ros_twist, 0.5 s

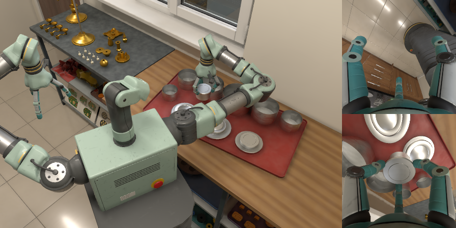R 337 -489 972, -1 0 -100, 70 71 0, 68, tips 0 -42 146, 37 21 146, -37 21 146. L 413 185 1116, 0 0 -100, 0 -100 0, 142, tips 0 82 147, 71 -41 147, -71 -41 147. Base. Camera -542 122 1919, 61 -30 -73, -44 -90 0

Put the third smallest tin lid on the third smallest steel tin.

right_twist: {linear: {x: 0.192, y: 0.100, z: -0.036}, angular: {x: 0.00, y: -0.02, z: 0.07}}
right_gripper: {position: 0.053}
right_thumb: {thumb_x: 0.000, thumb_y: 0.000, thumb_z: 0.000}
right_index: {index_x: 0.000, index_y: 0.000, index_z: 0.000}
right_middle: {middle_x: 0.000, middle_y: 0.000, middle_z: 0.000}
left_twist: {linear: {x: 0.000, y: 0.000, z: 0.000}, angular: {x: 0.00, y: 0.00, z: 0.00}}
left_gripper: {position: 0.142}
left_thumb: {thumb_x: 0.000, thumb_y: 0.000, thumb_z: 0.000}
left_index: {index_x: 0.000, index_y: 0.000, index_z: 0.000}
left_middle: {middle_x: 0.000, middle_y: 0.000, middle_z: 0.000}
cmd_vel: {linear: {x: 0.000, y: 0.000}, angular: {z: 0.000}}
